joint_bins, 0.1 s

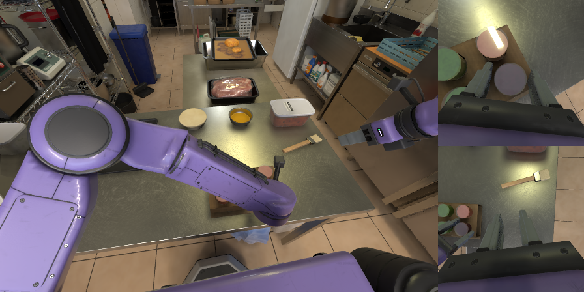R joints 110 114 102 133 66 106 -23, 367 -420 233, 49 9 -86, 17 -98 0, 30. L joints 123 -18 69 105 55 60 84, 333 -223 64, 47 -37 -80, -62 -79 0, 64. Torso joints 744. Base. Head -10 51. Camera 125 -13 574, 62 -10 -77, -17 -99 0

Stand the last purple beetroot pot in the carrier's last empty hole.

128 128 128 128 128 128 128 82 132 134 134 130 134 131 121 175 128 128 128 128 128 128
